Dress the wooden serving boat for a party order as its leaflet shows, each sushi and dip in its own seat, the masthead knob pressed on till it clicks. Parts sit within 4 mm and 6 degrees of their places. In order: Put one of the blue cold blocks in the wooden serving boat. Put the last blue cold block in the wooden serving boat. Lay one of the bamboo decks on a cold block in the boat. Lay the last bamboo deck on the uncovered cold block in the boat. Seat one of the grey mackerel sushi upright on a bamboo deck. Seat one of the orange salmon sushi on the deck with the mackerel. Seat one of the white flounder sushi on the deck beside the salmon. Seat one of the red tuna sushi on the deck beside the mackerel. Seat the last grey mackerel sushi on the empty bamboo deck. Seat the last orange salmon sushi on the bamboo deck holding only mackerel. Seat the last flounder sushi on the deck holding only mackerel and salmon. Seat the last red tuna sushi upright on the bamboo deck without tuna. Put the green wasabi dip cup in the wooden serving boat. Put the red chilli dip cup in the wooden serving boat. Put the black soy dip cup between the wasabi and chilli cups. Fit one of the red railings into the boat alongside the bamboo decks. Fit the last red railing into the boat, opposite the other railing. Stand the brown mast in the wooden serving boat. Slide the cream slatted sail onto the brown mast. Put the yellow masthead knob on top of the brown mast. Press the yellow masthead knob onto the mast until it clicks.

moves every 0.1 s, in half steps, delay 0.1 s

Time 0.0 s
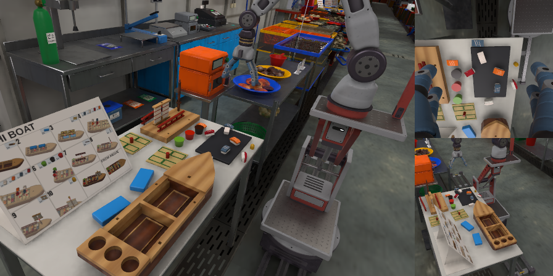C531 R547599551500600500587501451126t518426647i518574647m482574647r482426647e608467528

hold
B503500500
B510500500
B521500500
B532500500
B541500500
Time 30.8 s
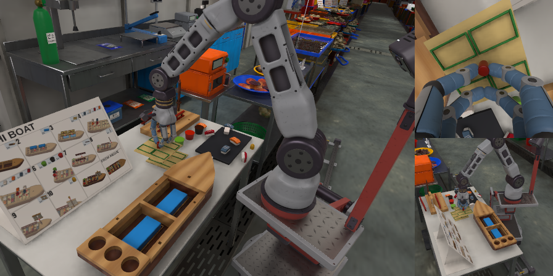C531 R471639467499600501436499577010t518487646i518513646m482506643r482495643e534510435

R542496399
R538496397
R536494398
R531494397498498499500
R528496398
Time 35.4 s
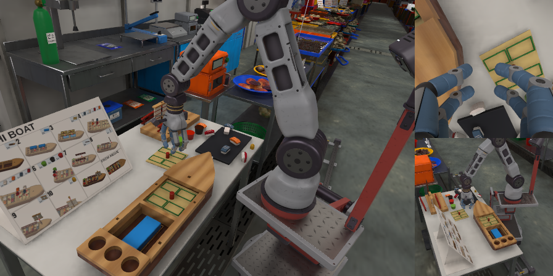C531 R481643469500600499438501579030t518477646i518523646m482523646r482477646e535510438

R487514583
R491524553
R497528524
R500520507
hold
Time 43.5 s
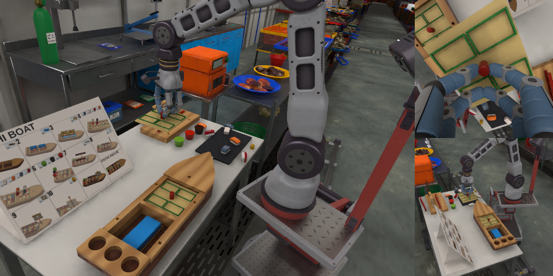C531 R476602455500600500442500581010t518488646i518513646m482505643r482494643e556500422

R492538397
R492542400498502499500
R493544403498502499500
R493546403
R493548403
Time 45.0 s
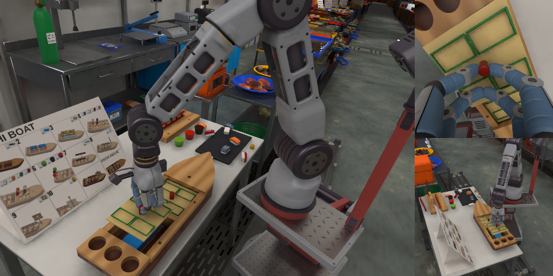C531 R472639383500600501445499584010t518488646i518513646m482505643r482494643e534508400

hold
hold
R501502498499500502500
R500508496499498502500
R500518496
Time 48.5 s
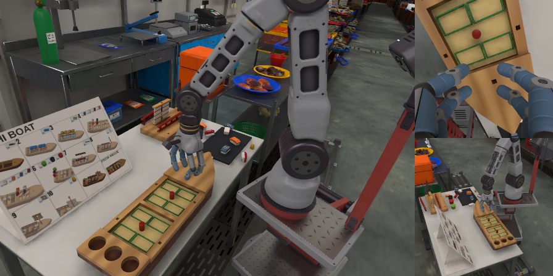C531 R497638428499600499432500574038t518473646i518527647m482527647r482473647e554500417

R550498591503492499500
R549500590503490499500
R550502591503490499500
R552504592501490498500
R552504592501492498500
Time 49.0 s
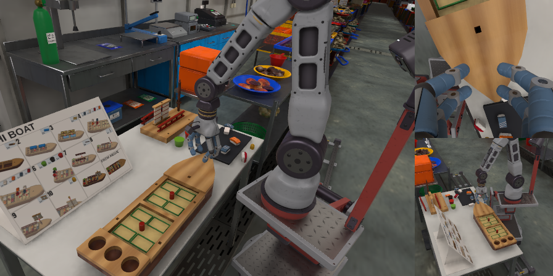C531 R510638452499600499426500568038t518473646i518527647m482527647r482473647e560499424

R549504593503492499500
R549506593503490499500
R549508593501490498500
R551508594501492498500
R549508593503492499500
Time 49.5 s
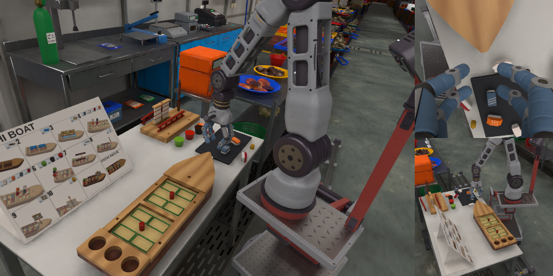C531 R524639477499600499421500561038t518473646i518527647m482527647r482473647e561501434

R549510590503490499500
R542514581501492498500
R534520567501494498500
R522526541
R510530518
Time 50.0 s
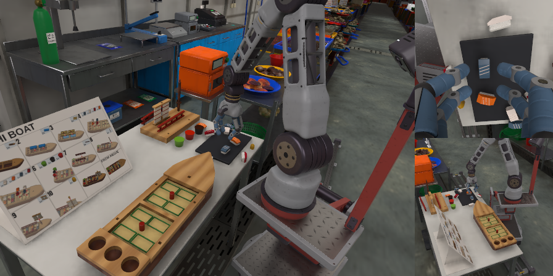C531 R535642499499600499417500555038t518473646i518527647m482527647r482473647e561505448

R501520505
R499508502
hold
R500500500500498500500
hold
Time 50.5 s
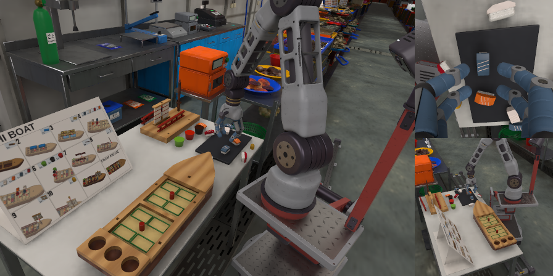C531 R537647502500600500416500555038t518473646i518527647m482527647r482473647e560507453

hold
R500512500
R500524500
R503540499
R503548499503500499500
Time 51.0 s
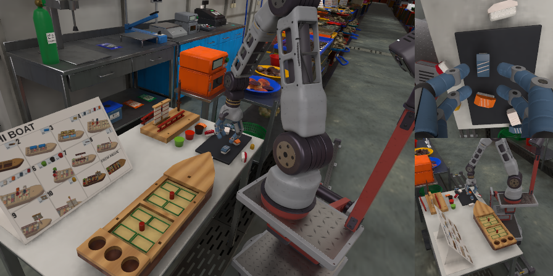C531 R537649502500600500416500554038t518473646i518527647m482527647r482473647e559508454

R502546501
R500538500t500501500i500498500m500498500r500502500
R500530500t500505500i500495500m500495500r500505500
R500524500t500508500m500495500r500505500
R500514500t500505500i500495500m500495500r500505500
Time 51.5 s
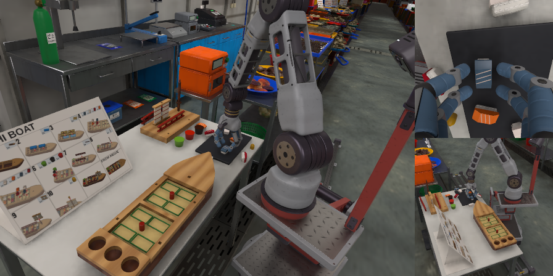C531 R537660502500600501416500554034t518475646i518525647m482525647r482475647e555513463

Rt500505500i500495500m500495500r500505500
Rt500504500i500495500m500495500r500505500
Rt500503499i500496499m500496499r500504499
R500498500t500505498i500491497m500492497r500508497
R500484500t500506497i500490496m500490496r500509496
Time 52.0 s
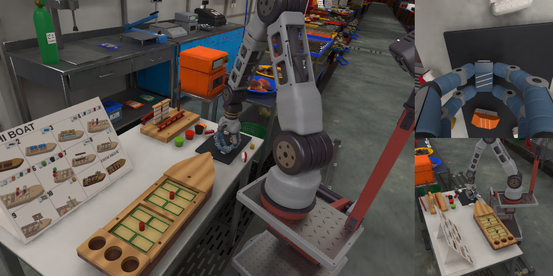C531 R537662502500600501416500554022t518481647i518520647m482519647r482481647e555514464

R499464497m500491497
R493438491500496500500m500492497
R486420480500492500500i500492497
R472422457500482500500
R456440437498472499500
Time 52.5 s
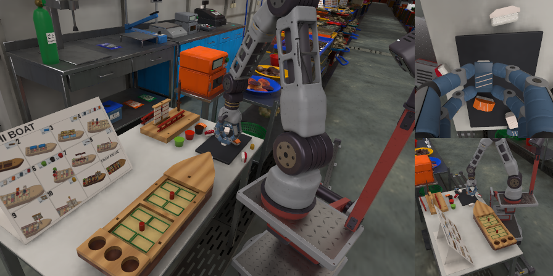C531 R535647499500600501414499551021t518482646i518519646m482518646r482481646e559507453

R446458423498466499500
R444468418499464502500
R444476415499462502500
R441478416498462499500
R441480416498464499500
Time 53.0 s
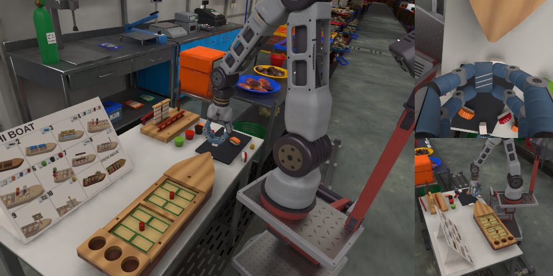C531 R521637477500600501402500520021t518482646i518519646m482518646r482481646e561501434

R441484416497464501500
R441488416499462502500
R441490416497462501500
R443490417497464501500
R440494417497464501500
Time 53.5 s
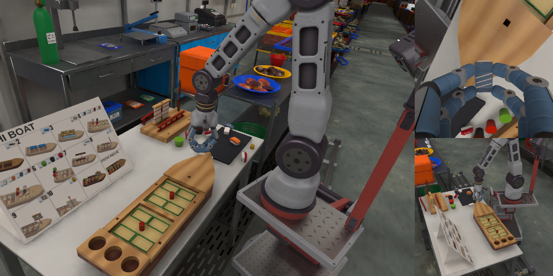C531 R506633454501600501401501487021t518482646i518519646m482518646r482481646e560499424

R441496416499462502500
R439500415497462501500
R441502416497462501500
R441504416497464501500
R441506416499464502500
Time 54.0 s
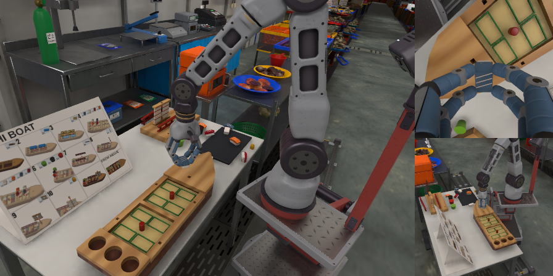C531 R492632434501600501410501457021t518482646i518519646m482518646r482481646e554500418

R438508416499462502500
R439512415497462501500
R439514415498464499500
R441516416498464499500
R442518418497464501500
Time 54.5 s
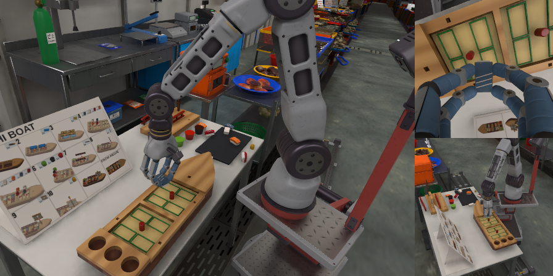C531 R477635410501600501429501429021t518482646i518519646m482518646r482481646e542504411

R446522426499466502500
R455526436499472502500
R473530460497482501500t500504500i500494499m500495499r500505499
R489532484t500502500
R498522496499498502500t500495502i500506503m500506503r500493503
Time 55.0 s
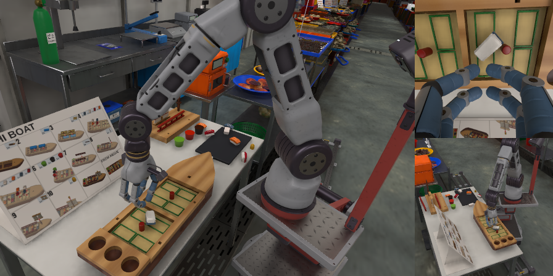C531 R465642392501600500451501413006t518488644i518510644m482510643r482490643e529510403

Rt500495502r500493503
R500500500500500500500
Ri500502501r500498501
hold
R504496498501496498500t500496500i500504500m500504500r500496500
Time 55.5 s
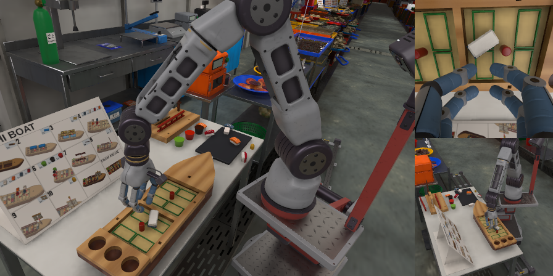C531 R464644392500600500452500412017t518483646i518516647m482516646r482484646e527511403

R511490493502486497500t500493500i500507500m500508500r500493500
R524480484507474492500t500490500i500510500m500510500r500490500
R537470473511458486500t500490500i500511500m500511500r500489500
R543464467511448481500t500489500i500512500m500512500r500488500
R544468470508450479500t500489500i500512500m500512500r500488500
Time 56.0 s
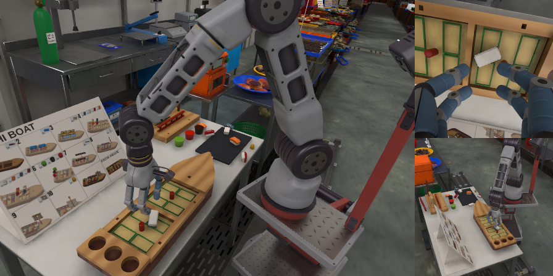C531 R469640389505600506469507405037t518473646i518526647m482526646r482474646e530509401

R534486478505462484500t500492500i500509500m500509500r500491500
R517510487503480490500
R506522494502492497500
R501516498
hold
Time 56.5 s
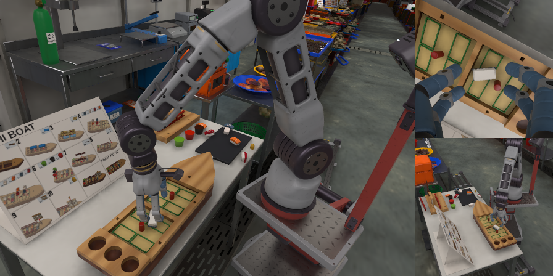C531 R477638384514598514499514401060t518462646i518538647m482538646r482462646e532509397

hold
hold
R502516501500500496500
R503532502500500493500
R504542505
R508542507t500502500i500498500m500498500r500502500
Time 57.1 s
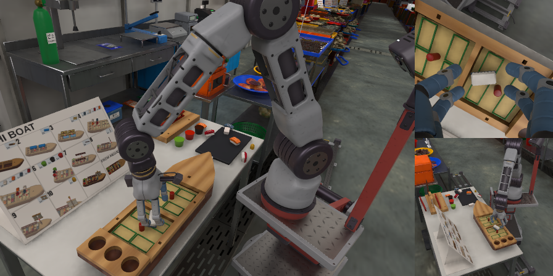C531 R477642384516598514499514401061t518462646i518538647m482538646r482462646e528511396

R506538506500502500500t500505500i500495500m500495500r500505500
R505530503t500503500
R503518502500500500500t500501500i500499500m500499500r500501500
Ri500499500m500499500r500501500
Rt500504499i500494499m500494499r500506499
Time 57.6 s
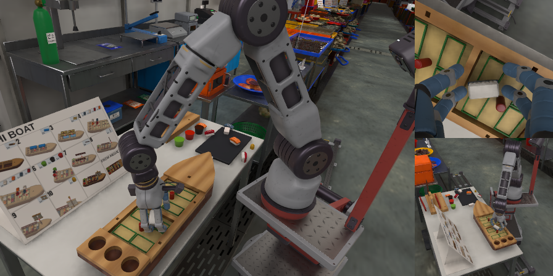C531 R479651385517598513499514401053t518465646i518535647m482534647r482466646e523515394

Rt500501500i500499500m500499500r500501500
Rt500504500i500497500m500497500r500503500
Rt500504501i500496501m500496501r500504501
Ri500496500
Rt500501500m500498500r500502500
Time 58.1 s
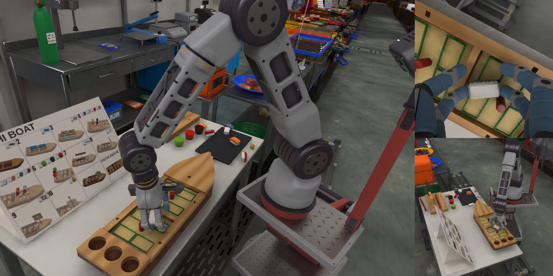C531 R479651385517598513499514401043t518470647i518529647m482531647r482469647e523515394

Rt500503499i500494498m500493498r500507498
Rt500505498i500492498m500490497r500510497
hold
Rr500509498
Rt500497501i500506501m500498500r500502500
Rt500497502i500506502m500497501r500503501
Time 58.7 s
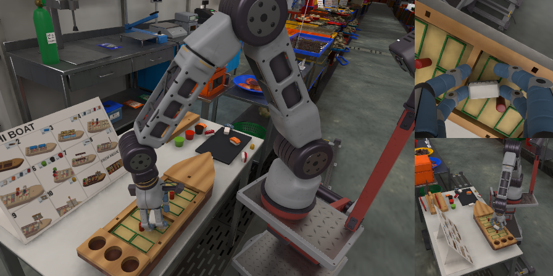C531 R479651385517598513499514401030t518476645i518521645m482530646r482470646e523515394

Rm500496500r500504500
R500498500i500502501
R500484500m500495499r500505499
R498464499r500506499
R496432500m500494499
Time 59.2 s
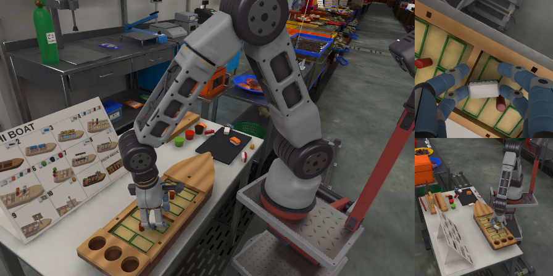C531 R479649385517598514499514401038t518473647i518527647m482530647r482470647e524514395

R488408500501498498500r500507499
R471402499506492494500m500493499
R451414496511488490500r500508499
R424452494515482486500m500492499
R403494495519476481500m500491498r500508498
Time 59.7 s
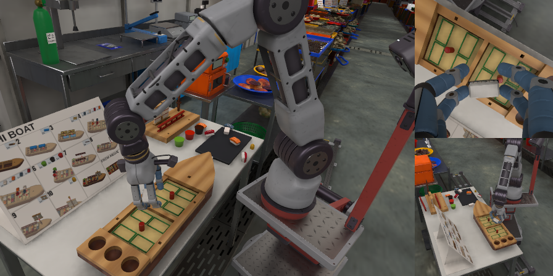C531 R473628385519596518504518402038t518473647i518527647m482530647r482470647e532509397

R393528499523470474500r500509498
R395540507525468471500
R403552519526466464500m500490498
R414558535526464460500r500510498
R437562551527464455500m500489497r500510497
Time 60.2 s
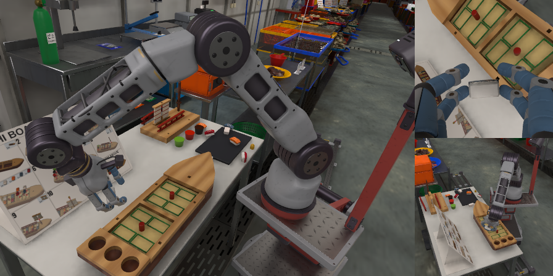C531 R447632387533584543535532412038t518473647i518527647m482530647r482470647e504532386

R461562565527466451500
R486562578524468449500r500511497
R506562587522472448500m500489497
R524556592521476450500m500488497r500512497
R534552591519480453500
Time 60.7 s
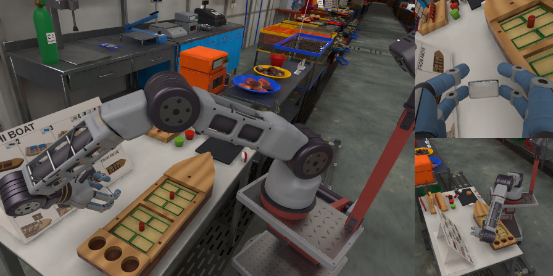C531 R439645403546556569569526432038t518473647i518527647m482529647r482470647e485562384

R546544591517484456500r500513497
R549540585515488460500m500487497
R545532569511492469500r500514497
R533526550508496479500
R520522526504498489500
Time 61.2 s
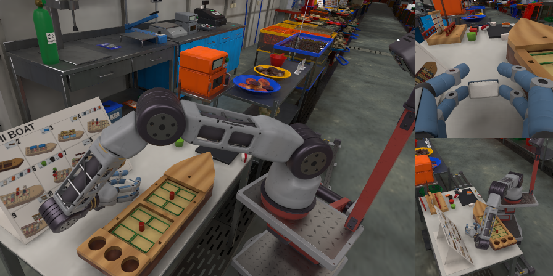C531 R450657429551522583585503447038t518473647i518527647m482529647r482470647e479573390

R507520509t500498500i500502500m500488497r500513497
R500512500t500495500i500506500m500492498r500509497
Rt500492500i500509500m500496498r500505498
R500500500t500490500i500511500m500501499r500500499
Rt500490500i500510500m500506499r500495499
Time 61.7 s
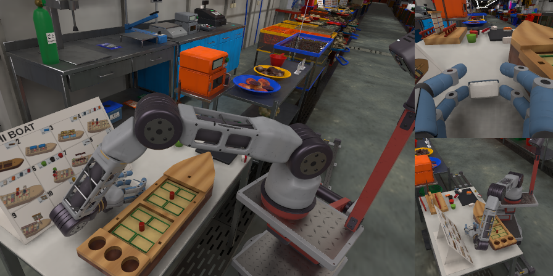C531 R452661432552518584585500448048t518468647i518532647m482530646r482470646e478577392

Ri500507500m500507500r500493500
Rm500508500r500491500
Rm500507501r500492501
Rm500505501r500494501
hold
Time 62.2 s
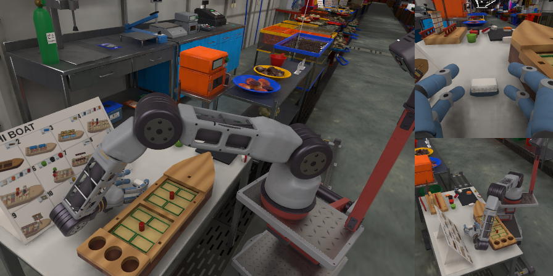C531 R452661432552518584585500448068t518458647i518542647m482539646r482461646e478577392

Rm500502500
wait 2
R502502504497498501500
R506504506495496501500
R507506509493496503500
R508508510492496505500t500502500i500498500m500498500r500502500
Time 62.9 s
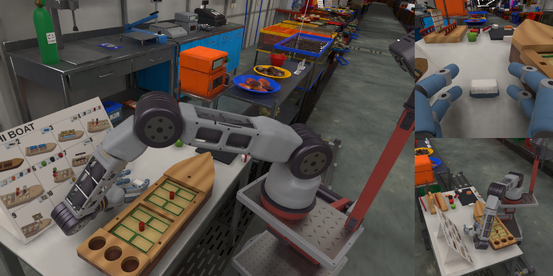C531 R453662433550519584586500449068t518458647i518542647m482543647r482458647e479575392

R507506511492496505500t500505500i500495500m500495500r500505500
R505504508493496503500
R504504505t500505500i500495500m500495500r500505500
Rt500504500i500496500m500495500r500505500
Rt500504499i500495499m500495499r500505499
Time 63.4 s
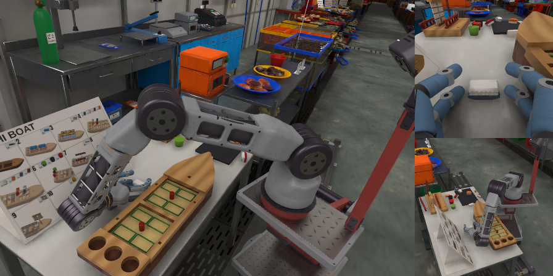C531 R454663435547525585588499452058t518463647i518537647m482538647r482463647e480571393

Rt500501500i500499500m500499500r500501500
Rt500504500i500497500m500497500r500503500
Rt500505500i500495500m500495500r500505500
Rm500495500
Rt500502500i500498500m500498500r500502500
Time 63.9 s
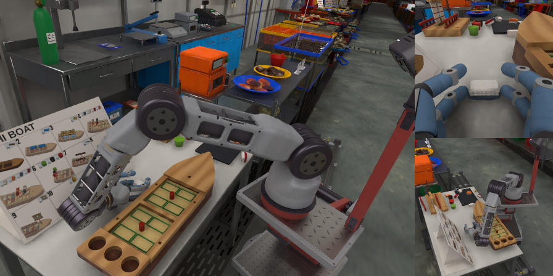C531 R454663435547525585588499452045t518470647i518531647m482532646r482469647e480571393

Rt500504499i500494499m500493499r500507499
Rt500506499i500491498m500490498r500510498
Rt500505499
Rt500497501i500503501m500498500r500502500
Rm500497500
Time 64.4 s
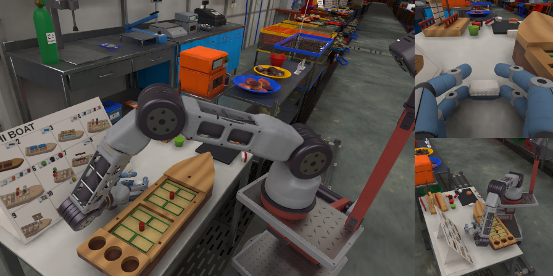C531 R454663435547525585588499452030t518476646i518522645m482530646r482470647e480571393

hold
R500496500t500499500m500496500r500503500
R500482500
R500466500499500502500m500495500r500504499
R499450502490502508500m500495499r500505499
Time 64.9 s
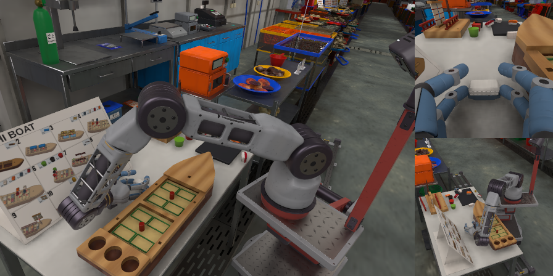C531 R454661435547525585588499452041t518472647i518528647m482530647r482469647e480570393

R502446504479502515500
R506464506466502526500m500494499r500505499
R508490507456504534500r500506499
R507502509450506537500m500494499
R507504509447506538500r500507498
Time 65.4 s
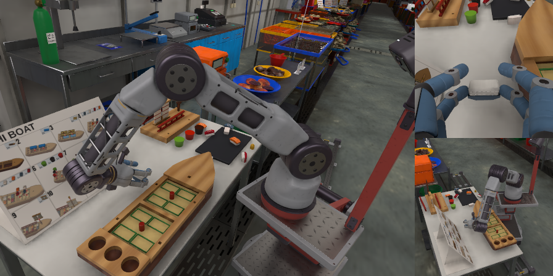C531 R455654436540557572586504449041t518472647i518528647m482530647r482469647e489548398

R507504509447506538500
R508504510447508538500m500493498
R508506510446508535500r500507499
R508506510446508535500r500508499
R508506510446508535500m500492498
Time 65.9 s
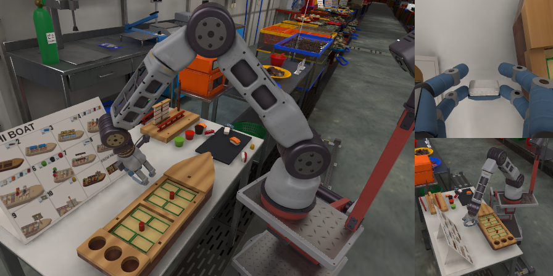C531 R456656438518593532581505442041t518472647i518528647m482530647r482470647e505527413

R508508510447508534500
R505522510460506525500r500509498
R502534508474504517500m500492498
R501536503486502508500
R502528501t500498500i500503500m500493498r500507498
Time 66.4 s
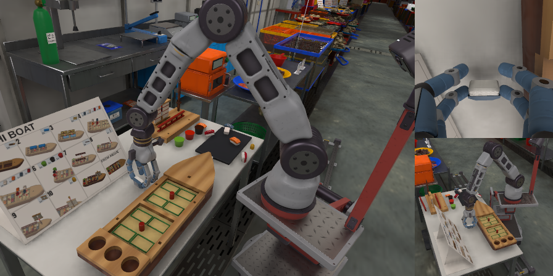C531 R457662439497600497577501436041t518472647i518528647m482530647r482470647e513522428

R501518498t500494500i500506500m500497499r500503499
Rt500491500i500509500m500502499r500499499
Rt500491500i500509500m500505499r500495499
R500500500m500506500r500494499
Rm500507500r500493500
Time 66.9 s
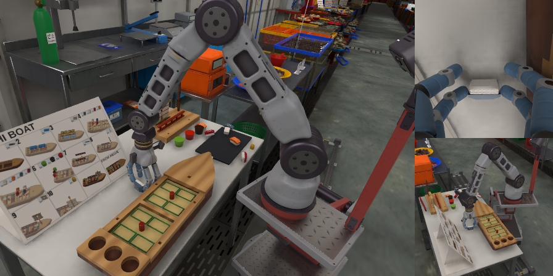C531 R457665439496600496577500436059t518462647i518537647m482533646r482467646e510524429

Rm500505501r500495501
Ri500502500
Ri500503500
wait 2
R498498499506500494500t500502500i500498500m500497500r500503500
R498496496515500486500t500506499i500492499m500492499r500508499
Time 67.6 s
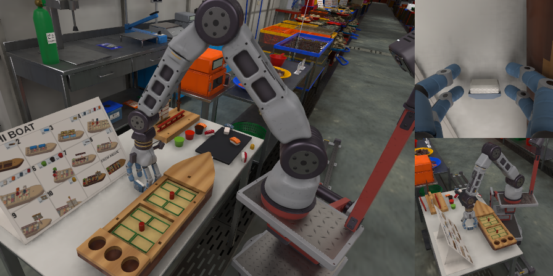C531 R457665439497600496577500436062t518460647i518539647m482539647r482461647e510524429

R494494494528500477500t500508499i500488498m500489498r500511498
R493492496535500469500t500499500i500502500m500502500r500498500
R491492495539500465500
R491492495541500466500
R491496492541500466500
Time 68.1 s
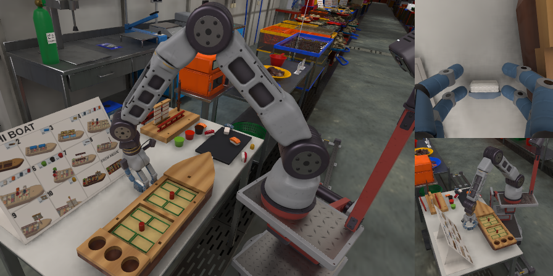C531 R456663438518596520577499436056t518463646i518535646m482536646r482464646e504529420

R491498492542500465500
R492500490542500465500
R492502490542500465500
R492504490539500465500
R493506491537500469500
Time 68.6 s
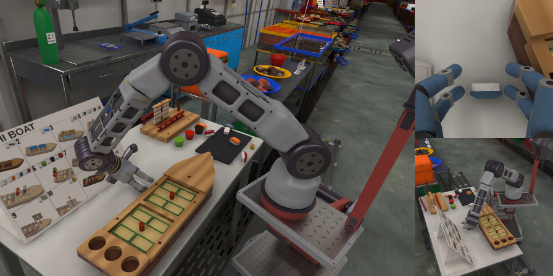C531 R455662437544572553577500436060t518462646i518538646m482538646r482462646e490546407

R495506492533500473500
R497508493527500474500
R498510492526500476500
R499508495524498479500
R499508495520498482500
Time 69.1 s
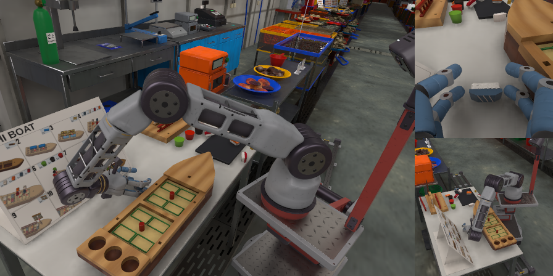C531 R454662435559541570576500436060t518462646i518538646m482538646r482462646e480566400

R499506497516500484500
R499504497
R500500500504500498500
hold
hold
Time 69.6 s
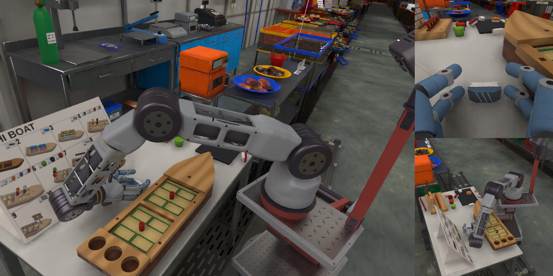C531 R454663435562526574577500436060t518462646i518538646m482538646r482462646e477576397

R498500496
R497500493t500502500i500498500m500498500r500502500
R499500495499502497500t500505500i500495500m500495500r500505500
R498500499
R499500502500500500500t500505500i500495500m500495500r500505500
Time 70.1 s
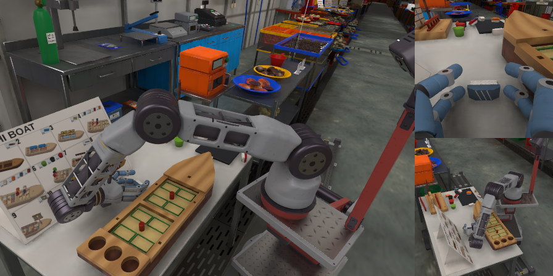C531 R454663434562526574577500436056t518464646i518536646m482536646r482464646e477577397

R500500500t500505500i500495500m500495500r500505500
Ri500495500m500495500r500505500
hold
Rt500504499i500492498m500492498r500509498
Rt500505499i500492498m500490498r500510498
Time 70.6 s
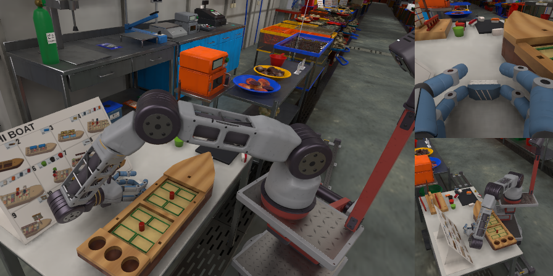C531 R454663434562526574577500436043t518471646i518529647m482531647r482469647e477577397

Rt500506499i500491498m500488498r500512498
Rt500498501i500504501m500498500r500502500
Rr500502500
Ri500507502m500497500r500503500
R500498500r500504500
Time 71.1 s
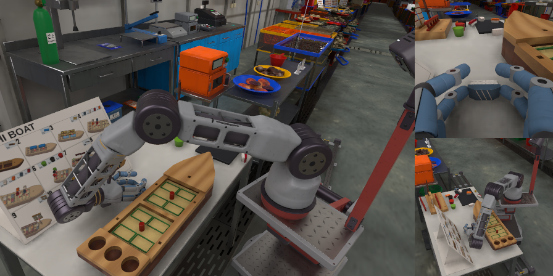C531 R454663434562526574577500436037t518473646i518525646m482531647r482469647e477577397

R500486500m500496500
R500472500499500502500m500495500r500505500
R501466503490500508500r500505499
R500470504479500515500m500494499r500506499
R499482509467500527500
